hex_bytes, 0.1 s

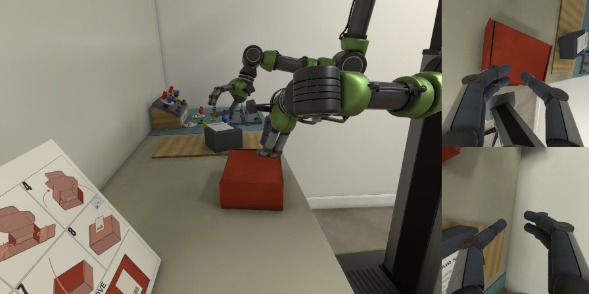R -28 211 954, -74 40 -54, -36 -92 -19, 29, tips 0 -24 146, 12 23 147, -12 22 146. L 93 237 622, -28 83 48, 7 -48 87, 16, tips 0 17 145, 12 -16 147, -12 -16 147. Base. Camera 399, -2 35 94, 100 6 0

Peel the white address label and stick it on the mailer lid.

7B57DD7D783B84473DC6A800800800800800800800800800800800800800800800DFD800800800800800800800800800800800800
